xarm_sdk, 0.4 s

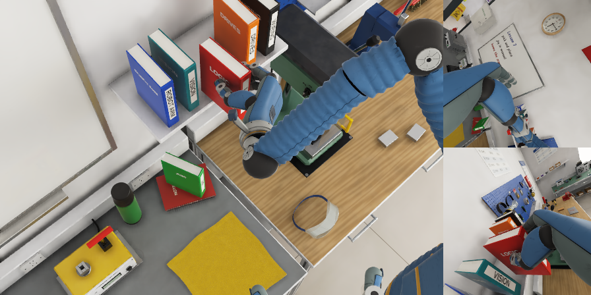R 646 -609 778, 64 -64 -43, -71 -70 -1, 34, tips 27 45 198, 36 104 200, 6 105 199, -22 105 193. L 477 8 1104, 19 -98 -3, -97 -19 18, 154, tips 26 17 196, 37 -167 199, 7 -168 200, -22 -169 194. Camera 611 183 1942, 3 -45 -89, -100 -7 -1
right.set_servo_cartesian([645.6, -609.3, 778.4, -179.3, -64.8, -45.9])
right.set_gripper_position(188)
right.move_thumb(26.8, 44.8, 197.7)
right.move_index(36.2, 104.5, 199.8)
right.move_middle(6.4, 104.8, 199.3)
right.move_ring(-22.1, 104.9, 193.5)
left.set_servo_cartesian([476.7, 8.2, 1104.1, 98.6, -79.8, 2.4])
left.set_gripper_position(850)
left.move_thumb(26.4, 17.3, 196.4)
left.move_index(37.1, -167.0, 198.5)
left.move_middle(7.0, -167.6, 199.6)
left.move_ring(-22.1, -168.6, 193.7)

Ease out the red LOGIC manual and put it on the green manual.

right.set_servo_cartesian([584.4, -544.4, 781.5, -179.6, -65.0, -45.9])
right.set_gripper_position(106)
right.move_thumb(28.8, 71.8, 190.1)
right.move_index(36.1, 89.1, 195.7)
right.move_middle(7.0, 97.2, 197.1)
right.move_ring(-21.8, 102.0, 192.7)
left.set_servo_cartesian([476.8, 10.8, 1104.1, 98.3, -79.8, 2.9])
